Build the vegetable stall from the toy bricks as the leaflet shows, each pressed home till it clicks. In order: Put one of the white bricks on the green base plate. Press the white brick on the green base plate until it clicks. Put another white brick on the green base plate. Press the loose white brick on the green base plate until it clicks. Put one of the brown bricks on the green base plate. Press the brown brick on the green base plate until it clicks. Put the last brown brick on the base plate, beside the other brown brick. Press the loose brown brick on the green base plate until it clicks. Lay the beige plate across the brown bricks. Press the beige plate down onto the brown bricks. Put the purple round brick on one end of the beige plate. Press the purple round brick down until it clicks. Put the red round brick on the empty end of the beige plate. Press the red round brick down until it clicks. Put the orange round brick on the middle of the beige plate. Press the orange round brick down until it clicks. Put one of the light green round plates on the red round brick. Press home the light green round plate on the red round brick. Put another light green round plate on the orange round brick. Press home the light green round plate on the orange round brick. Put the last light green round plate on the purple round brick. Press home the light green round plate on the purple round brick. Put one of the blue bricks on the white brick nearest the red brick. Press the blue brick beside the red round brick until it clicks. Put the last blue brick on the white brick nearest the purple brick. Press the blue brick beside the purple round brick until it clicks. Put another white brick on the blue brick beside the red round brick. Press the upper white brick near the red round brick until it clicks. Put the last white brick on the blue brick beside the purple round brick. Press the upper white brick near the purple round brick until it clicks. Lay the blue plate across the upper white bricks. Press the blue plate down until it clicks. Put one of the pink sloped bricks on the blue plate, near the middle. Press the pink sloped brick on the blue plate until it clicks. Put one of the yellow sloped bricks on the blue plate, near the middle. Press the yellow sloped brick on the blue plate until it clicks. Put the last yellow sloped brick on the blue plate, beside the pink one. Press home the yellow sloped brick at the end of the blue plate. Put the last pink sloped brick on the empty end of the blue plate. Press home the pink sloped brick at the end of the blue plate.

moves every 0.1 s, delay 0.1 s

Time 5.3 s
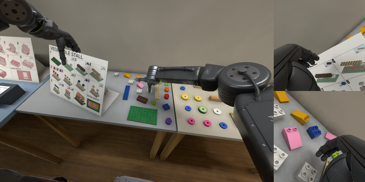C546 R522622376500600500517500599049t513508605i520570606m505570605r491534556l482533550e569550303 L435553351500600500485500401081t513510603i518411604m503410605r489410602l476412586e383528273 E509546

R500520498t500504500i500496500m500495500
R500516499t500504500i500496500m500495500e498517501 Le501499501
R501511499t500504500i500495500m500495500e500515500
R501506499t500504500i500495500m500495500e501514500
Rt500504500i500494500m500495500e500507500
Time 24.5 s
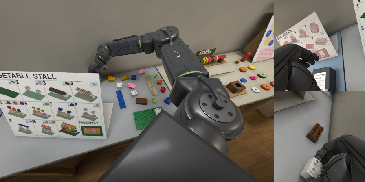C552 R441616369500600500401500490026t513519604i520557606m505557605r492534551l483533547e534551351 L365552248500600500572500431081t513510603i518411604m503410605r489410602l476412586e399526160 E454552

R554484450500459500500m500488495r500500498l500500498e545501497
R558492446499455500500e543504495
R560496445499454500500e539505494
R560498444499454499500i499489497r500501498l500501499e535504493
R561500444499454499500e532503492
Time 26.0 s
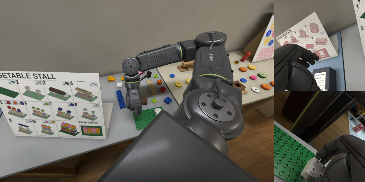C552 R502614312499600501517501401026t513518604i520557605m505557605r491535547l482535543e566554344 L365552249500600500572500431081t513510603i518411604m503410605r489410602l476412586e399526161 E454552

hold
R502504498
hold
hold
hold
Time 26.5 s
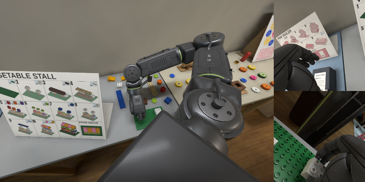C552 R505618310500600500524500403026t513518604i520557605m505557605r491535547l482535543e566555344 L365552249500600500572500431081t513510603i518411604m503410605r489410602l476412586e399526161 E454552

R502505501
R502511503499501501500
R502515503
R502516501
R501512500
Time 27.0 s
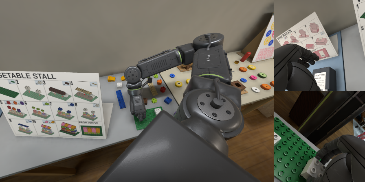C552 R505621310499600499523499403026t513518604i520557605m505557605r491535547l482535543e566555344 L365552249500600500572500431081t513510603i518411604m503410605r489410602l476412586e399526161 E454552

R501508500
R500506500
R500505500t500523493r500501500
R500504499
R501504499
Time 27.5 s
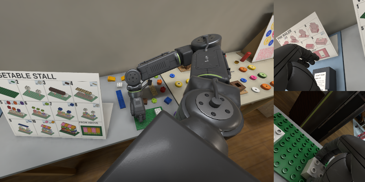C552 R505624311499600499523499403026t512518604i520557605m505557605r491536547l482535543e565557344 L365552249500600500572500431081t513510603i518411604m503410605r489410602l476412586e399526161 E454552

hold
hold
hold
Rt501512498i499494499m500494498
Rt501500500i500500501m500499500
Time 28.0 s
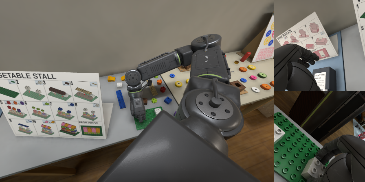C552 R505625311499600499523500403027t512518604i520557605m505557605r491536547l482535543e565557344 L365552249500600500572500431081t513510603i518411604m503410605r489410602l476412586e399526161 E454552

R501501500t500499500i500501500m500501500
R501499500t500499500i500502500m500502500
R501492500t500499500i500502499m500502500
R500485500t500498500i500503500m500503500
R499479503t500494500i500507500m500507500r500498502l500500502
R498478508t500496500m500507500r500499503l500499503
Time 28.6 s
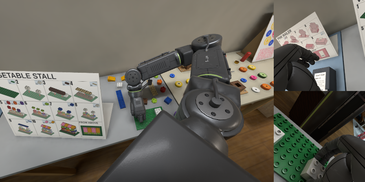C552 R505622311499600499523499403033t512515605i520561605m505560605r491536547l482535543e566556344 L365552249500600500572500431081t513510603i518411604m503410605r489410602l476412586e399526161 E454552

R497485515i500505500r500498506
R495493519l500498504
R496502517t500501500r500500503l500500503
R497507512r500500502
R499510506501500500500r500500502l501500501
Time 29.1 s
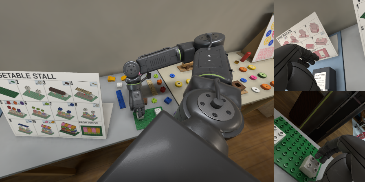C552 R503619316499600499523499403042t512512605i520566605m505567605r492534553l482533548e566555344 L365552249500600500572500431081t513510603i518411604m503410605r489410602l476412586e399526161 E454552

R500511503
R500511500l500500501
R501511499l500500501
R501513500
R501514500
